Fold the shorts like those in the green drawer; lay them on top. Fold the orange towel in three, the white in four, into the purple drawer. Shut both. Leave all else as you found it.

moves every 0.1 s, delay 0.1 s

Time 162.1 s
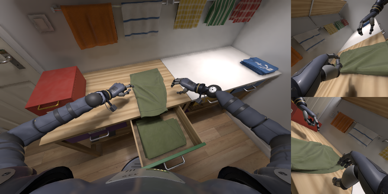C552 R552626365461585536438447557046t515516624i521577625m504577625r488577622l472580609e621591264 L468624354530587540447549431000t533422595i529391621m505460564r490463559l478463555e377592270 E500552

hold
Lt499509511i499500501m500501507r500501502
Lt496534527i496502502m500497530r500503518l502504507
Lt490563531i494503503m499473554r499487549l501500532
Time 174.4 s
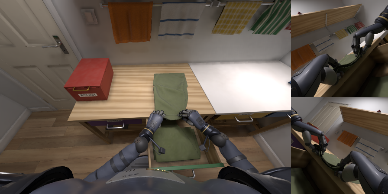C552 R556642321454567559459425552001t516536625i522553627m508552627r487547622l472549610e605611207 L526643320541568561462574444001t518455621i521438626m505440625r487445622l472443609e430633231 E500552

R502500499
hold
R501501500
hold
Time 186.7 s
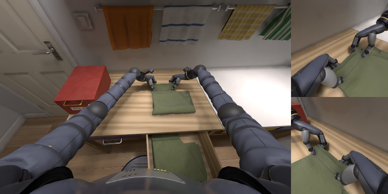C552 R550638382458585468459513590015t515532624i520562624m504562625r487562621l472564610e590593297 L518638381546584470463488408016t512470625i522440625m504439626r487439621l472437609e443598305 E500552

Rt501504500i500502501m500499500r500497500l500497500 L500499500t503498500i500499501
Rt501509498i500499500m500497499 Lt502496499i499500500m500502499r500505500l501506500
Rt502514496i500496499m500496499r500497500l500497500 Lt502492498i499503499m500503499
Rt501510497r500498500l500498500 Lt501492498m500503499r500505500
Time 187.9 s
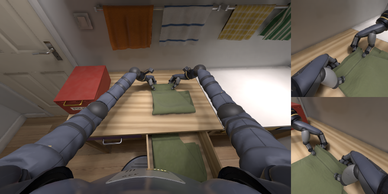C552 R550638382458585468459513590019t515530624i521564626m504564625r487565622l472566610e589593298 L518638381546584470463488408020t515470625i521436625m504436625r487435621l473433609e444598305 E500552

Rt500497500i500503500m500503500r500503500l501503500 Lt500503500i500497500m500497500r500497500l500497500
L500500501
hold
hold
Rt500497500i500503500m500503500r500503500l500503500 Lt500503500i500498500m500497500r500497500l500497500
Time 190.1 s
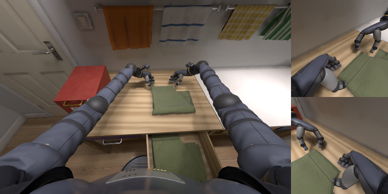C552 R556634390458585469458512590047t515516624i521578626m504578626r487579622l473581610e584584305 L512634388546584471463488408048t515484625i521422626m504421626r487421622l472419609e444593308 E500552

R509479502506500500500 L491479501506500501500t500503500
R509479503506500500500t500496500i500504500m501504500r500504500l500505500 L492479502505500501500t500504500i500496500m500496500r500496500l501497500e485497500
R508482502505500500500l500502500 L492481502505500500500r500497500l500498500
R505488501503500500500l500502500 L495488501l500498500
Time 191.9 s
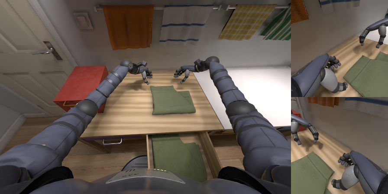C552 R563623386460590483460499591057t515511624i521584626m504584626r487584622l472585609e598589294 L507623384543589486465502406057t515489625i521416626m504417626r487416622l472415609e431597304 E500552

R511498460510502497500t500503500i500496500m500496500 L504498460509497506500t500498500i500504500m500504500
R510498462509502497500t500507500i500497500m500497500r500497500l500497500 L504498461509497506500t500493500i500504500m500503500r500503500l500503500
R510498461509502497500t500499500m500499500r500499500l500499500 L505498460509497506500t500501500i500501500m500501500r500501500l500501500
R511497460510502497500t500502500i500498500m500499500r500497500l500497500 L505498460509497505500t500497500i500502500m500501500r500503500l500503500
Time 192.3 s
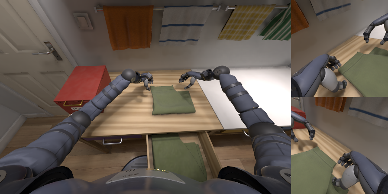C552 R567622372463593497462489592049t515516624i521580625m504581625r487580622l472582609e614594274 L508622370537593499469512406049t515484624i521420625m504420625r487420622l472418609e423606296 E500552

R510498461510502498500t500507499i500495499m500497499 L505499461509497505500t500501500i500501500r500501500l500501500
R508500463510501498500t500500501i500497500m500496500 L505500463510497505500t500497500i500502500r500502500l500502500
R505502466511501498500t500505500i500497500m500498500 L507502465511498504500t500491499i500505500m500503500
R503504468512501499500t500496500i500501500m500499500 L508505467512499503500t500499500i500501500m500501500e499515481
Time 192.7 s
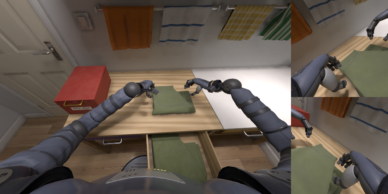C552 R571621355468594514465475590040t515521624i521576625m504578625r487577622l472579609e625590253 L509621352529594516473525407046t515482624i521422625m504421625r487422622l472420609e421613288 E500552

R501507469513500500500e516475462 L509507469513499502500t500503500i500501500m500502500e499515480
R499509470513500501500t500496500i500501500 L509508470513499501500i500499500
R497509471513500501500 L510508471513500500500
R497510471514499501500 L510508472514501500500
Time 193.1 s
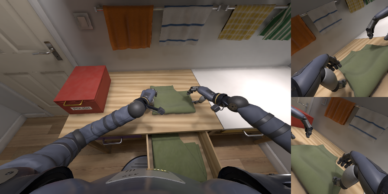C552 R572623342469590532465458584044t515518624i521577625m504577625r487577622l472579609e632580236 L513623339526590534474541413043t515482624i521424625m504423625r487423622l472421609e421619279 E500552

R497510470514499501500 L509509472514500501500
R498510470513500501500 L509509471514500501500
R498510473512500500500 L509509473513500501500e501510476
R499511477511500500500 L508510477512500501500e500507480
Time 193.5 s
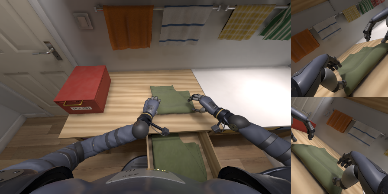C552 R571626330468581549465441573045t515517624i521576625m504577625r487577622l472579609e631580222 L517627327526581552473558423044t515483624i521424625m504423625r487423622l472421609e421626267 E500552

R498512484509500500500 L506511485509500500500e500505485
R498513491505500500500 L504513491506500500500
R498513497502500500500 L502513497
R499514501 L501513501
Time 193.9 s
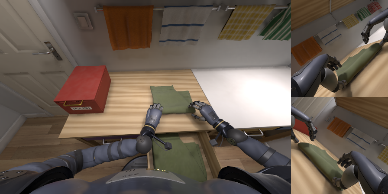C552 R570631323468574560465432565045t515517624i521576625m504577625r487577622l472579609e629581215 L520631320525574563473568432044t515483624i521424625m504423625r487423622l472421609e422628260 E500552

R498514503 L501514504
R498514503 L501514504
R499510502 L500510502
hold
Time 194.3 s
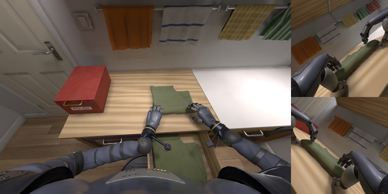C552 R569637324468573560465432565045t515517624i521576625m504577625r487577622l472579609e628585217 L520637321525573563473568432044t515483624i521424625m504423625r487423622l472421609e422629259 E500552

hold
hold
R498500507 L502501507
R496501513 L503501513t500502500
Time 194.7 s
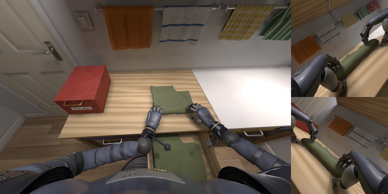C552 R569638324468573560465432565044t515517624i521576625m504577625r487577622l472579609e628585218 L520638322525573563473568432043t515481624i521424625m504423625r487423622l472421609e421629259 E500552

R495501516 L504502517
R495501514t500502500i500497500m500497500r500497500l500497500 L504502516t500501500r500504500l500504500e504497512
R496502510t500506499m500499500r500495500l500494500 L503502511t500496500i500503500m500501500r500507500l500506500
R498502505t501516498i500492499m500497500r500495500 L501503506t500490499i500506499m500503499r500506500
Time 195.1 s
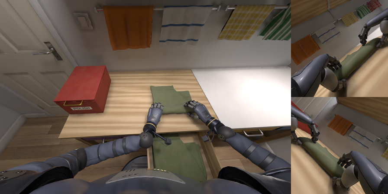C552 R567638330468573560465432565042t515519624i521575625m504575625r487576622l472578609e626590221 L522638328525573563473568432042t515480624i521424625m504423625r487424622l472423609e424628262 E500552

R500502503t502528492i499486497m500493498r500496500l500496500 L500503503t501477495i500513498m500507499
R500502503t503533489i499482496m500490498r500496500l500497500 L500502503t503467488i499519495m501511497r500503500l501503500
R499502503i499485496m500490498r500495500l500495500 L500501503t503472489i499517496m501511498r500504500l501504500
R499502503t501511496i500490498m500493499r500494500l500494500 L500501503t502484494m500509498r500506500l500506500
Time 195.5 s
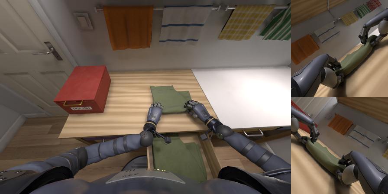C552 R567639332468573560465432565010t517542619i520564623m504569623r487571622l472573609e626591223 L522639329525573563473568432013t516460620i521435624m504430624r487429622l472427609e424628263 E500552

R500501503t500506499r500494500l500494500 L500502502t501493498i500510498m500506500r500506500l500506500
R500501503t500505499m500495500r500495500l500495500 L500502502r500505500l500506500
R500502503r500496500l500496500 L500502503t500494498m500505499r500505500l500505500
R500503503t501509497i500489497m500494499r500496500l500497500 L500502503t500491497i500512497m500506499
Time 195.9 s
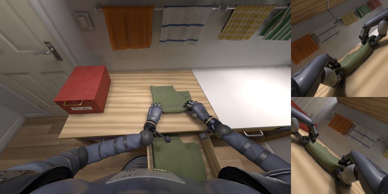C552 R567640333468573560465432565005t517544620i521563624m504565624r487564622l472566609e626592224 L522640330525573563473568432005t517456619i521436624m504436624r487436622l472434609e424628264 E500552

Rt501510496i500489497l500497500 L500502502t500490497r500503500l500502500
R499501501t501514494i500486496m500494498r500497500 L500502502t501485494i499514496m500507498r500503500l500502500
R499501501t501519491i499483494m500492497 Lt502481491i499517494m500508497r500503499l500502500
R500502502t501520490i499483494r501497499l501499500 L499501502t502480490i499518493m500509496r500503499l500502500
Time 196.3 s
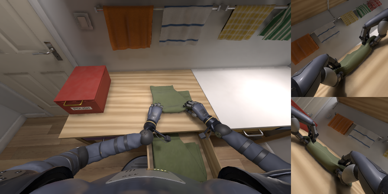C552 R567640334468573560465432565004t517544620i521563625m504563624r487561622l472562609e625592225 L522641331525573563473568432004t517456620i521437625m504437625r487439622l472438609e424628264 E500552

Rt502521489i499482493m500492497l500499500 Lt502480489i500519493r500503499l500502500
Rt502521489i499481493m500492497r500497499l500498500 L499502502t502479489i500520493m501509496
R500501501m501491497
R500502502t502522489i499480493 Lm501510496r501503500l500501500
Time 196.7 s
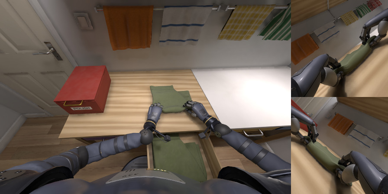C552 R567641334468573560465432565003t517544620i520563625m504562624r487560622l472560609e625592226 L522641332526573563473568432003t518455620i522437625m504438625r487441622l472440609e424627264 E500552

Ri500480493 L500501501
Rr501498500l500499500 Lt501478489i498521492
Rt502523488i501479492m500491496r501497500 L500501501
Rm500490496l500498500 Lm500510496l500501500
Lr500503499
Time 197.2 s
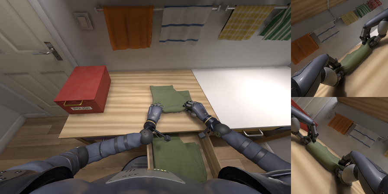C552 R567641335468573560465432565003t518545620i520563625m505561625r488559622l472559609e625593226 L522641332525573563473568432003t518455620i522437626m504438625r488442622l472441609e424627264 E500552

Ri498478492r500497499 Lt501478488m500511496
Li498522492
hold
Rt501524487 Lt501477488l501501500
R500498502498500500500m500490496r500497499 L499499502498500500500r500503499
R501492504491500500500 L498492503491500500500
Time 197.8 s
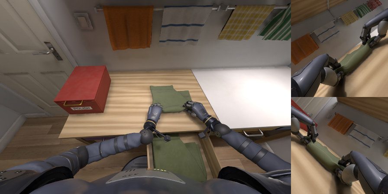C552 R567641335468573560465432565002t518544621i521563626m504560625r487558622l472557609e625593226 L522641332526573563473568432003t518455621i521437626m504439625r488442622l472443609e424627264 E500552

R501486505486500500500 L498486505486500499500i499523491m501511495l500501500
R500484506484500499500i499478491l500499500 L499483506484500499500
R500483507485500499500t502525487 L499483507485500499500t502476487
R500483509486500499500 L499483508486500500500
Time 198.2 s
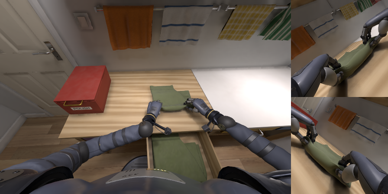C552 R567636336468584544465446577002t517544621i519562626m503559625r487556622l472557609e628589228 L522636333526584547473553420003t518456621i521437626m504439625r487443622l473444609e425626269 E500552

R500484510487500499500 L499484510487500500500e506490523
R500484512488500500500i502478491r500498500 L499484512488500499500r500502500e506489523
R500484513489501500500t503526486e500499519 L499484513489500499500
R500484513489501499500e498503519 L499485512489500500500t502475487
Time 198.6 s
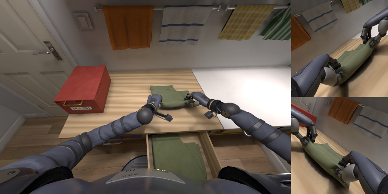C552 R567629340469591528465462585002t517544621i519562626m503559625r487556622l472556609e630585236 L521629337527591531473538411003t518456621i521438626m504440625r487444622l473444609e427622278 E500552

R499484512490500499500 L499485512489500500500
R500485513490500500500i500477491m501491496 L499484513490500500500
R500485514490500500500l501499500 L499484514490500500500r500502499
R500484514491500500500 L499484514491500499500
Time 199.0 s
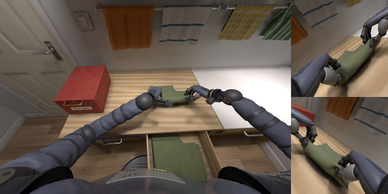C552 R567623345469594513465476590002t518543622i521562626m503559624r487555622l472556609e629587245 L521623342527595516473524407003t518456621i521438626m504440625r487444622l473444609e431617286 E500552

R499483514492500499500m501491496 L499484514492500499500
R499483515493500499500r500498499 L499483515493500500500
R499483515494500500500 L499483515494500500500
R499484515494500500500t501528485m501491496 L499484515494499500500
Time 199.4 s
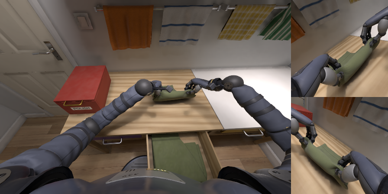C552 R567616351470595502465487593002t518543622i521561626m504558624r487555622l473555609e626588256 L521616348527596505473513404003t517456621i521438626m504440625r487445622l473444609e435612293 E500552

R500483515494500500500 L500484515494500500500
R499483516494500499500 L499483516494500499500
R499486513495500499500 L499485513495500499500
R499492507 L499492506497500500500t502474486
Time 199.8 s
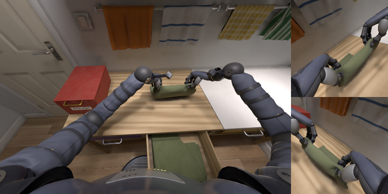C552 R566609357470595494464495593002t518543622i521561626m504558625r487555622l473555609e621588267 L521609354528596496473504404003t517456621i521438626m504440625r487445622l473444609e438606299 E500552

R500497501499500500500
L500499499
hold
hold
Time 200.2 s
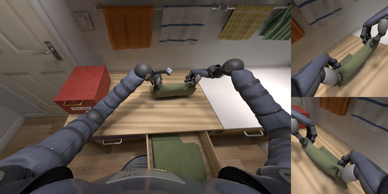C552 R566608358470595492464497593002t518543622i521561626m504558625r487555622l473555609e620588270 L521608355528596495473503404003t517456621i521438626m504440625r487445622l473444609e439604300 E500552

hold
hold
B499500500
B493500500
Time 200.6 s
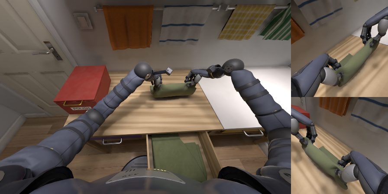C552 R566608358470595492464497593002t518543622i521561626m504558625r487555622l473555609e620588270 L521608355528596495473503404003t517456621i521438626m504440625r487445622l473444609e440604300 E500552

B481500500
B468500500
B456500499
B447500499
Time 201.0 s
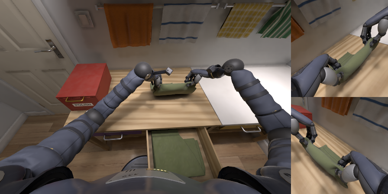C552 R566609358470595492464497593002t518543622i521561626m504558625r487555622l473555609e620587271 L521609355528596494473502404003t517456621i521438626m504440625r487445622l473444609e439604301 E500552

B440500499
B437500499
B435500499
B436500499
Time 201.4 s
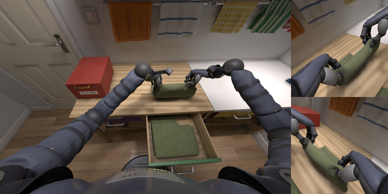C552 R566608358470595492464497593002t518543622i521561626m504558625r487555622l473555609e620588273 L521608355528596495473503404003t517456621i521438626m504440625r487445622l473444609e440604304 E500552

B440500499
B448500499
B457500499
B467500500
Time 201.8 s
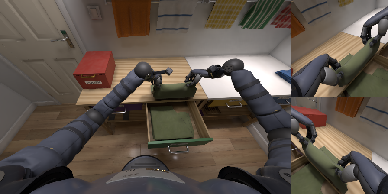C552 R566608358470595493464496593002t518543622i521561626m504558625r487555622l473555609e620588273 L521608355528596495473503404003t517456621i521438626m504440625r487445622l473444609e440604304 E500552

B479500500
hold
hold
hold
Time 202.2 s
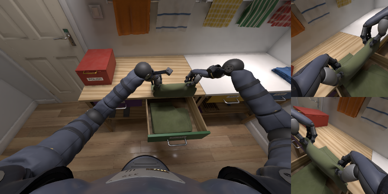C552 R566608358470595493464496593002t518543622i521561626m504558625r487555622l473555609e620588271 L521608355528596495473503404003t517456621i521438626m504440625r487445622l473444609e440604301 E500552

hold
hold
hold
hold
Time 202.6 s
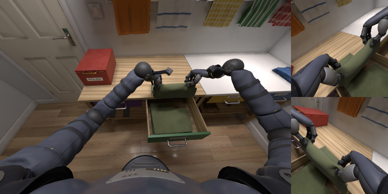C552 R566608358470595492464497593002t518543622i521561626m504558625r487555622l473555609e620588270 L521608355528596495473503404003t517456621i521438626m504440625r487445622l473444609e440604301 E500552

hold
hold
hold
hold
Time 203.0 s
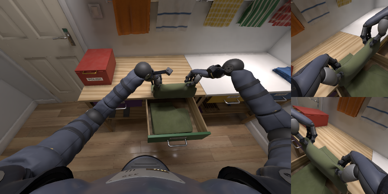C552 R566608358470595492464497593002t518543622i521561626m504558625r487555622l473555609e620588270 L521608355528596495473503404003t517456621i521438626m504440625r487445622l473444609e440604300 E500552

hold
hold
R501507493 L500508493
R501515487 L501515487
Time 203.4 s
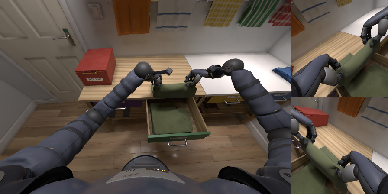C552 R566608358470595492464497593002t518543622i521561626m504558625r487555622l473555609e620588270 L521608355528596495473503404003t517456621i521438626m504440625r487445622l473444609e440604300 E500552

R502519483 L501519483
R502519484 L502518484
R502519484 L502519484
R502519485 L501520484
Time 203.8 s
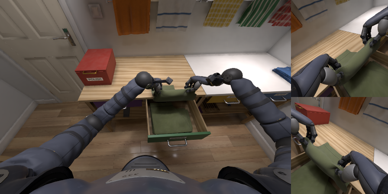C552 R567617351470595492464497593002t518543622i521561626m504558625r487555622l473555609e623589263 L522616348528596495473503404003t517456621i521438626m504440625r487445622l473444609e438609296 E500552

R502519484 L501519484
R502519484 L501519484
R501518484 L501518485
R502518485 L501518485
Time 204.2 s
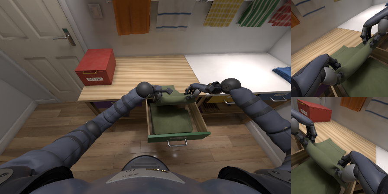C552 R568625344470595492464496593002t518543622i521561626m504558625r487555622l473555609e626588255 L522625342528596495473503404003t517456621i521438626m504440625r487445622l473444609e436614290 E500552

R502518486 L502518486499499500500
R502517486499500500500 L501517486
R501516487 L501517486499500500500
R501516487499500500500 L501516487
